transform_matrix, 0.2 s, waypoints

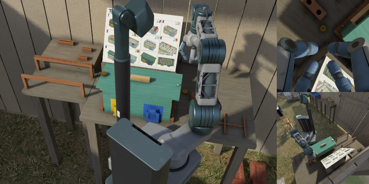R 510 224 256, 0 0 -100, -50 86 0, 32, tips 0 -25 157, 25 0 158, 0 25 158, -25 0 157. Base. Camera -606 -364 1223, 54 46 -70, 66 -75 2
matrix: -0.864 -0.504 -0.002 0.510 -0.504 0.864 -0.002 0.224 0.003 -0.001 -1.000 0.256; gripper: 0.032; thumb: 0.000 -0.025 0.157; index: 0.025 0.000 0.158; middle: 0.000 0.025 0.158; ring: -0.025 0.000 0.157
base: 0.000 0.000 0.000

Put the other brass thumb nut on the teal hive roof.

matrix: -0.865 -0.502 0.001 0.510 -0.502 0.865 0.002 0.223 -0.001 0.001 -1.000 0.201; thumb: 0.000 -0.026 0.157; index: 0.025 0.000 0.157; middle: 0.000 0.026 0.158; ring: -0.026 0.000 0.157
